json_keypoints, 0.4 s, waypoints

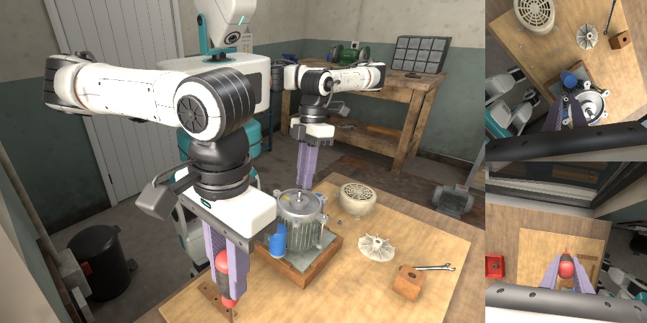R 580 -302 260, 0 0 -100, -98 -17 0, 28. L 394 53 186, 12 -17 -98, 96 -24 16, 18. Base. Camera 806 -425 597, -72 49 -49, 57 82 -2
{"right": {"points": [580.4, -301.9, 379.8, 604.3, -297.5, 259.8, 556.6, -305.9, 259.8]}, "left": {"points": [379.7, 73.9, 303.3, 412.7, 48.9, 189.1, 375.9, 58.0, 182.9]}, "base": [0.0, 0.0, 0.000]}

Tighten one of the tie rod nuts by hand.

{"right": {"points": [580.5, -302.0, 380.3, 590.5, -300.1, 260.3, 570.5, -303.6, 260.3]}, "left": {"points": [379.7, 74.1, 303.6, 409.7, 64.9, 186.2, 378.7, 42.2, 186.3]}}
